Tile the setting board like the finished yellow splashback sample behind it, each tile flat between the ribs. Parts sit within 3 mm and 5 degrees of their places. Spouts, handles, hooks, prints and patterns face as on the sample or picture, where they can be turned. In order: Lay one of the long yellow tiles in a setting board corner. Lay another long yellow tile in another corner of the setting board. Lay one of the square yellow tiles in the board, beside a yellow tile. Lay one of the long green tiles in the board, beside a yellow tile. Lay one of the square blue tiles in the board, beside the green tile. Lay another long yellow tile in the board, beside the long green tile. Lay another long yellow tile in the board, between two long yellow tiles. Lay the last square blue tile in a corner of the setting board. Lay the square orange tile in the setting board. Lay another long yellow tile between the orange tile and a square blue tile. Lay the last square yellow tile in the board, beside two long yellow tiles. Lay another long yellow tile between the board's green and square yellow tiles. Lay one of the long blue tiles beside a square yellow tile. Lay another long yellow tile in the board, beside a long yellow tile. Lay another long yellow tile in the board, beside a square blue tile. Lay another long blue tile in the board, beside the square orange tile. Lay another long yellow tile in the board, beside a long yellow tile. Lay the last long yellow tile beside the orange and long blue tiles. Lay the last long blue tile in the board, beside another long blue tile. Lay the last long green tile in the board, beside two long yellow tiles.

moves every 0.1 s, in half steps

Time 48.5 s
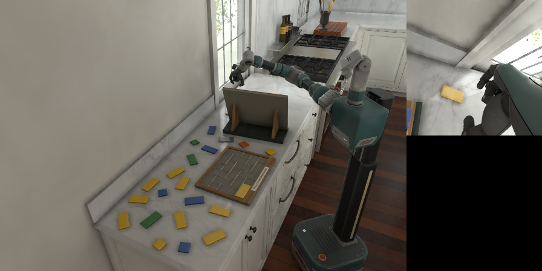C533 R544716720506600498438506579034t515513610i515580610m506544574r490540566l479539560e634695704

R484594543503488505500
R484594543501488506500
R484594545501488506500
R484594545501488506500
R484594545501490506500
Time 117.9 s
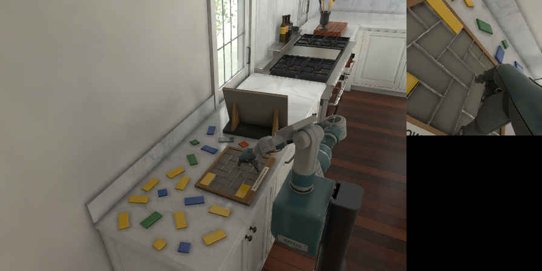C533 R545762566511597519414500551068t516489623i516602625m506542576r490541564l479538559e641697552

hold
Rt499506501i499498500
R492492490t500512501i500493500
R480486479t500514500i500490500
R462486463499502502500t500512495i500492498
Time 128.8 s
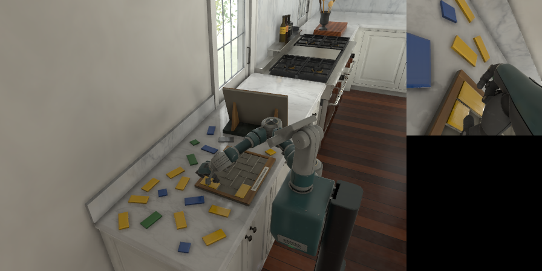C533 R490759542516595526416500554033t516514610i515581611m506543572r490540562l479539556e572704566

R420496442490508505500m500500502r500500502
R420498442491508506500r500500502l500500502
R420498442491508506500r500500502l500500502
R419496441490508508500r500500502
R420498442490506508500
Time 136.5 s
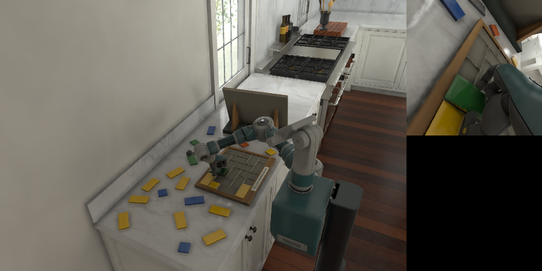C533 R507770571521597489551499586026t516519607i516575607m506545563r490543556l478542551e563701563

hold
Rt500511497i502489497
Rt500504499i500496499e498494499
R499496497t500499500i500501500
R499492497t499499500e497484498
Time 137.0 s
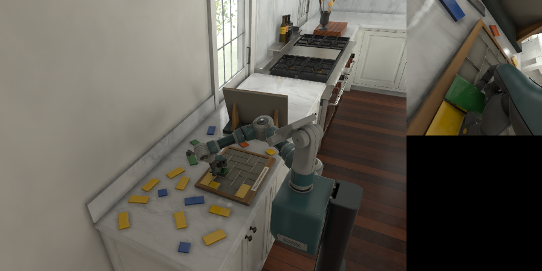C533 R506770571521597489551499586027t515519607i516576608m506545563r490543556l478542551e563699563

R501490498t499498501i500501500e497480498
R501486498t500497501i500502500e497482498
R500474496t500496502i499503502m500499503r500499502l500499501e493472496
R494462491500498500500m500499507r500496504l501498505e492460493
R473454483501492503500i499502502m500498507r500499505l500499504e478458487
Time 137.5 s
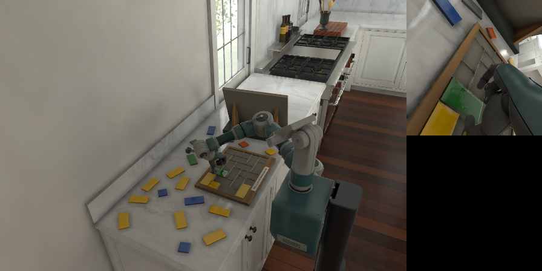C533 R506765571521597489550499587032t515514609i515580609m506544566r490542558l478541552e562692562

R449458472502484504500m500500506r500499503l501498504e463468480
R425472462503478507500m500500504r500501504l501499504
R410488455504474509500m500500503l501499504
R404496454504472509500m500500502r500500503
R404498454504470509500r500500502
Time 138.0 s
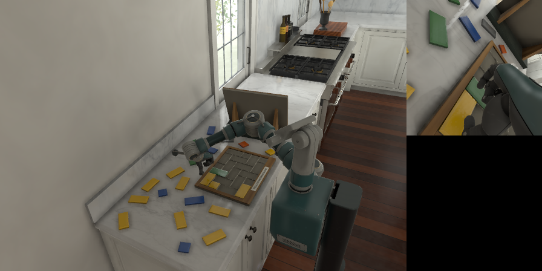C533 R486759562517598495532500595033t515514609i515581610m506543574r490541564l479539559e548687555

R404498454503470511500l500500501
R404498454502472513500r500499501
R404498454502472513500r500499501
R404498454503472511500
R403498455502470513500
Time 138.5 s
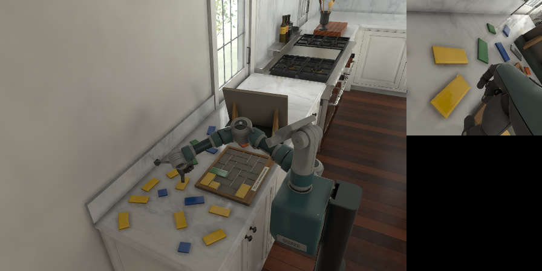C533 R459759550508600500505500600033t515514609i515581610m506543574r490540566l479539560e533689543

R405500456500470512500
R414506460498474511500
R427514465499478509500
R451524477500486507500
R475530487500492504500
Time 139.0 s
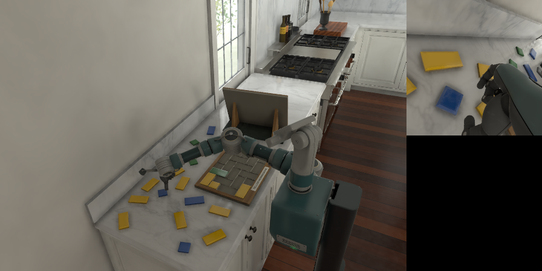C533 R438762541501600500484500599033t515514609i515581610m506543574r490540566l479539560e522694532

R493520496
hold
R502498497
hold
hold
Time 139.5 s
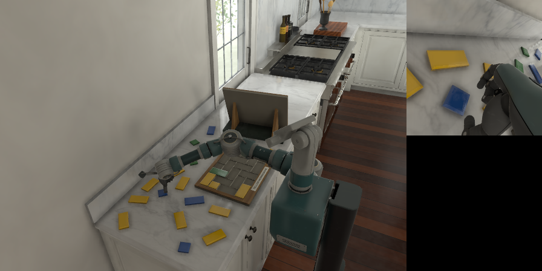C533 R437765541500600500482500598033t515514609i515581610m506543574r490540566l479539560e522696531

hold
hold
R500498496
hold
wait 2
R501524503502498501500
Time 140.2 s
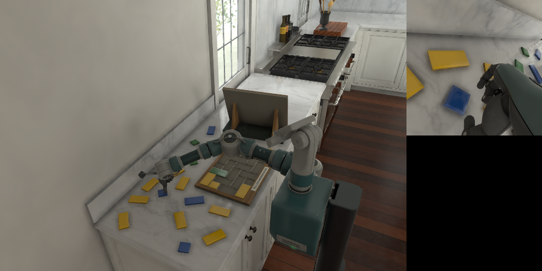C533 R436765540500600500482500598033t515514609i515581610m506543574r490540566l479539560e522696531

R500550507502494501500
R500554507500494500500
R500542504500496500500
R500526500
R501514498
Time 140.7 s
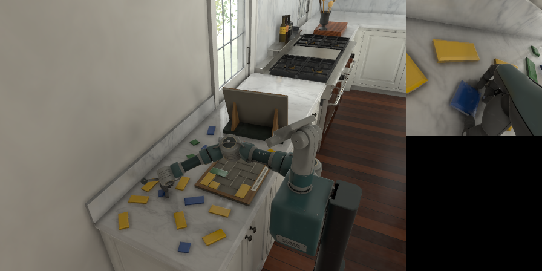C533 R436776542500600500478500598033t515514609i515580610m506543574r490540566l479539560e521702531

hold
R502504497
hold
hold
Rt501505497i501495498
hold
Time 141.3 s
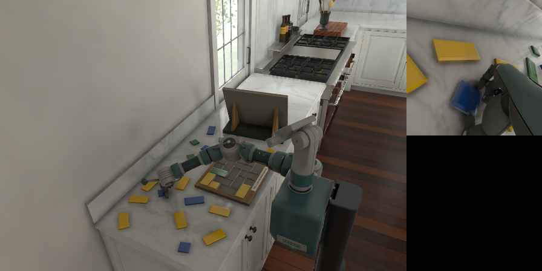C533 R436777542500600500478499598029t515517608i516578609m506543574r490540566l479539560e521703531

Rt501504498
Ri500499499
Rt501506499i501494498m500500499r500500499l500500499
Rt501511498i502489497m500500497r500500497l501500497
Rt501515496i502486495
Rm500500497r500500497l501501497
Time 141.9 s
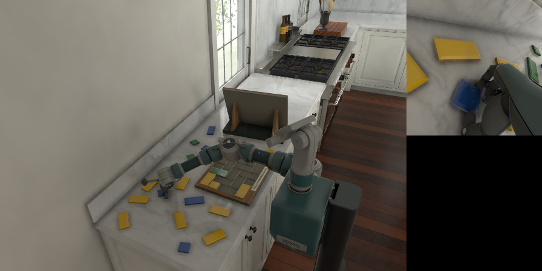C533 R436777542500600500478500598025t516519607i516575607m506544571r490540563l479539557e521703531

R501488498i502486495m500500497r500500497l501500497
R501472498m500500497l500500498
R505452499500498500500m500500497r500500497l500500498
R512432503501496498500
R530428516501490498500m500500497r500501497l500501498
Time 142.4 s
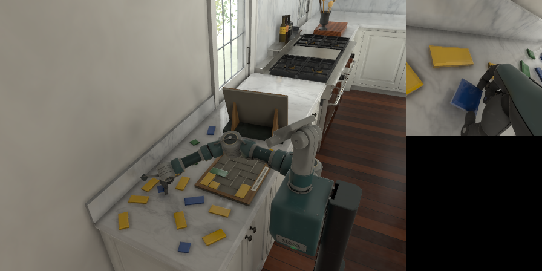C533 R437768543500600500477500597025t516519607i516575607m506544567r490540559l479539554e523697533

R553440532502484497500
R574462545503478495500m500500497l500501498
R582482550504474493500m500501498r499501499
R585494553502472492500
R584498551502472492500
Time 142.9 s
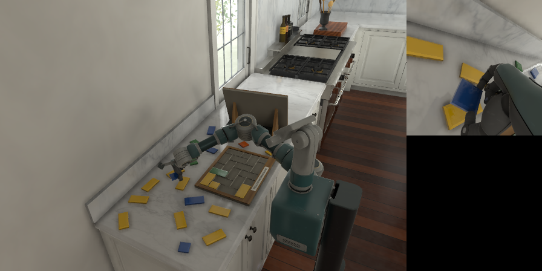C533 R456759555505600503458499591025t517519607i516575607m506544563r490541557l479541551e542688551

R586498552504472493500m500501499r500501499l500501499
R586498552504472493500
R586498552504472493500
R586498552506472494500
R586498552506472494500
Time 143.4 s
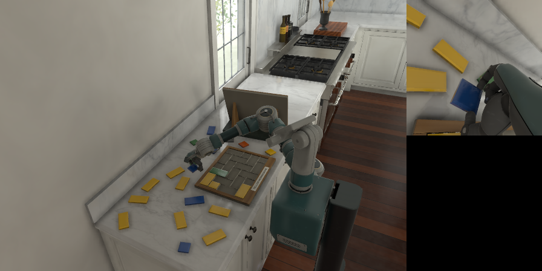C533 R478759569509599509436499577026t517520607i516575607m506545562r490542556l478542551e569686564

R587498553506472494500
R587500553506472494500
R587500553506472494500
R581506547506474494500
R572514543507476497500
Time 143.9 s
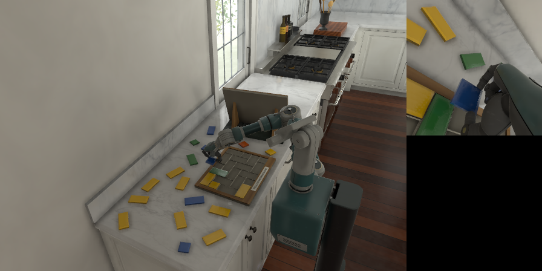C533 R501760584511598516418500558026t517520607i516575607m506545562r490542556l478542551e597690567

R554524530505482496500
R530532516
R510528503501498498500
R503514499
R501502498
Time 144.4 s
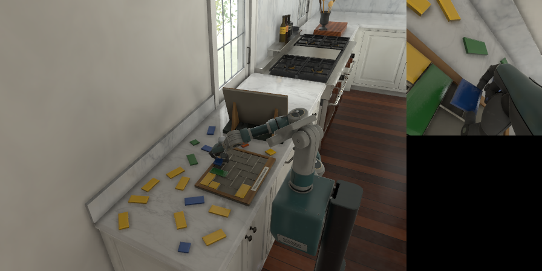C533 R509766589512597519414500550026t517520607i516575607m506545562r490542556l478542551e604694567

hold
hold
R500510496
R501522494500502500500
R501526494
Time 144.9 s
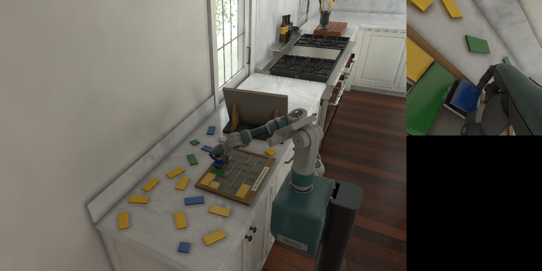C533 R509769589512597519414500551026t517520607i516575607m506545562r490542556l478542551e604694567

R500520496
R500512496
R500506493
hold
R500500496
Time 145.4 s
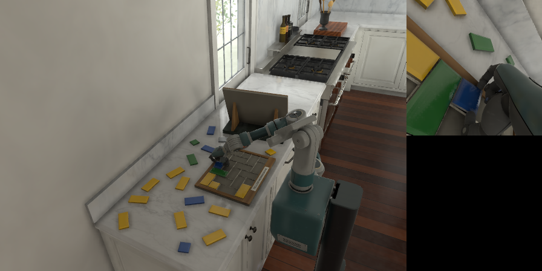C533 R509772588512597519414500551026t516520607i516575607m506545562r490542556l478542551e603695567

hold
hold
Rt500507498i501492498
R499496497t500500501i500499500
Rt499499500i500501500
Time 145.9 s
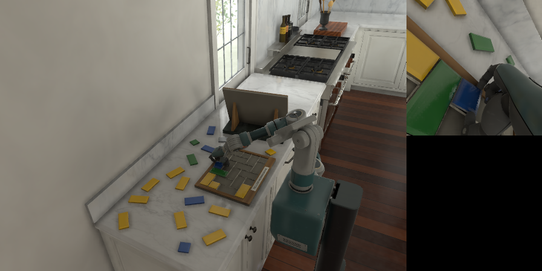C533 R509772588512597519414500551027t516518607i516576607m506545562r490542556l478542551e603695567

R500494496500500500500t499498501i500502500
R502492497t500498500i500502500e503492499
R502486497t500497502i499502502
R499474497t500497502i499502503m500499502r500499502l500499501
R497464493m500498507r500499504l500499503
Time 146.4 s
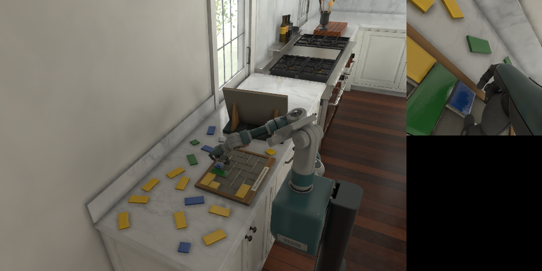C533 R509768588512597519414501551032t516515609i515580610m506545564r490542557l478541551e603694567

R482452484497498501500i500501501m500498507l501498506
R461448472495496504500m500499507r500499506
R438462460492492505500t500499500m500500505l500500502
R420480451492490505500r500499505l500500502
R413492447491490504500m500501502r500500502l501499502e421482499
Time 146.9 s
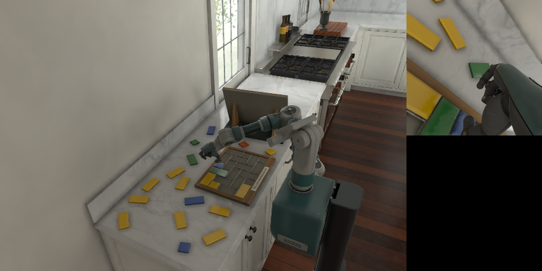C533 R494759579508599514411501546033t516513609i515580610m506543573r490540565l478540557e595690567

R414496446490490505500r500500502l501499503e423484496
R414496445491490506500m500500501
R414498445491492506500
R414498445490492505500
R415498447490490505500
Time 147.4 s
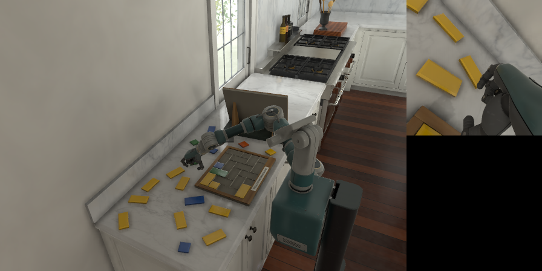C533 R470759565503600505408501538033t516513609i515580610m506543574r490540566l479539559e573688565

R422504451491490506500
R433512457492492505500
R455522470495496504500
R477526484498498503500
R495518492
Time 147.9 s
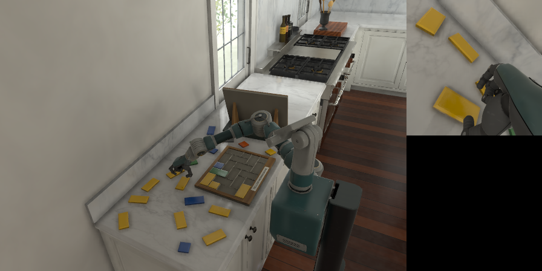C533 R457764557500600500406500534033t516513609i515580610m506543574r490540566l479539559e560691561

hold
hold
hold
R501526498
R505552499e489520498
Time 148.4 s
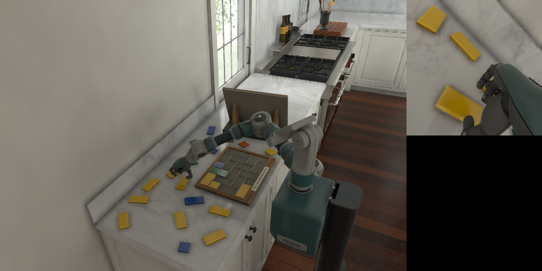C533 R457768557500600500406500534033t516513609i515580610m506543574r490540566l479539559e559693561

R505558499
R504542498
R504528498
R502516497
hold
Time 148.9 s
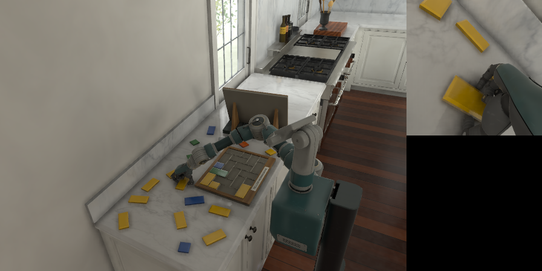C533 R458777557499600500406499534034t515513609i515580610m506543574r490540566l479539559e558697561

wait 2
Rt501506497i501495497
hold
R501502498
Rt500500499
Rt500505499i501494499m500500499r500500499l500500499
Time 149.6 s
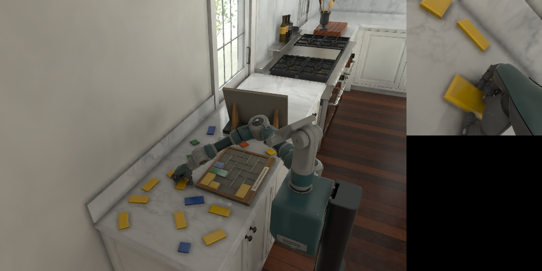C533 R458777557500600500406500533027t516518606i516576608m506543574r490540566l479539559e558697561

Rt500511498i501489497m500500497r500500497l500500498
Rt501515497i502486495l501500497
Rm500500497r500500497
R502488497t501515496i502486495m500500497r500500497l501501497
R502472497t501515496m500500497r500500497
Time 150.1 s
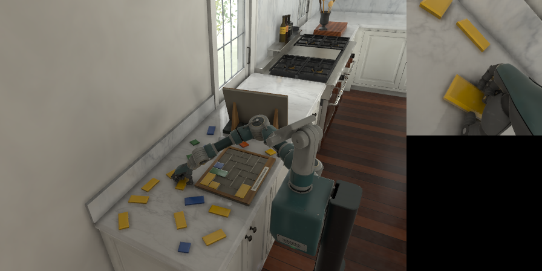C533 R458777557500600500406500533025t516519607i516575607m506544570r490540562l479539556e558697561

R505450496m500500497r500500497l500500498
R514428497503500499500m500500497r500500497l500500498
R535426500504502498500
R566440507507506497500m500500497r500501498l500501498
R590462510509506496500
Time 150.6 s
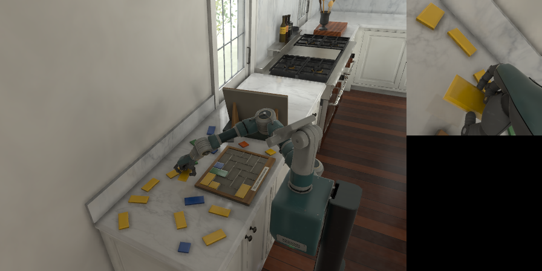C533 R465761558500600503406499535025t516519607i516575608m506544566r490540558l479540552e567689564

R602482513509508496500
R605496512510508495500m500501498r499501499l500501499
R605502512510508495500e585502510
R605502512510508495500e590504505
R605500512509508494500r500501499l500501500
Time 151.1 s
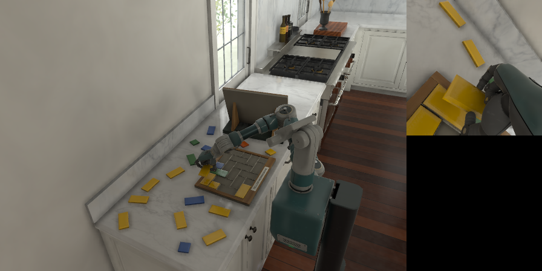C533 R493759563504599512409499542025t516519607i516575608m506545563r490541557l478541551e591688567

R606500510509508494500
R605502512509508494500
R600506512509508494500
R590512510509506494500
R569518506508506495500
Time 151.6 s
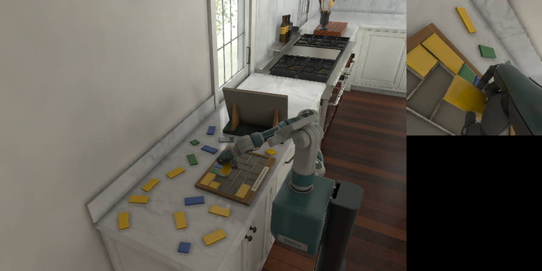C533 R520760567510598519412499548025t516519607i516575608m506545563r490542556l478542551e616696564

R540528503505504496500
R516526500
R505514499
hold
hold
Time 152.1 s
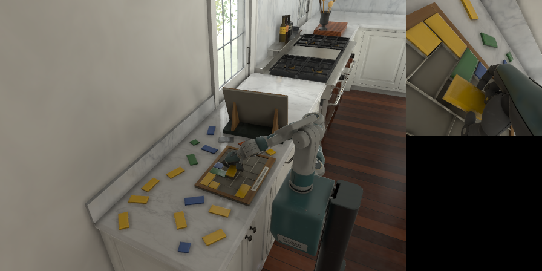C533 R526765567512597521413500550025t516519607i516575608m506545563r490542556l478542551e621698563

hold
R500510500501500498500
R500520500
R501522498
R499518497
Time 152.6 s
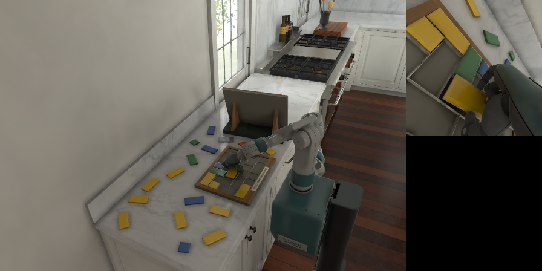C533 R526768568512597521413500550025t516519607i516575608m506545563r490542556l478542551e620698564

R500512496
R500508493
R499502495500502500500
hold
R499498497
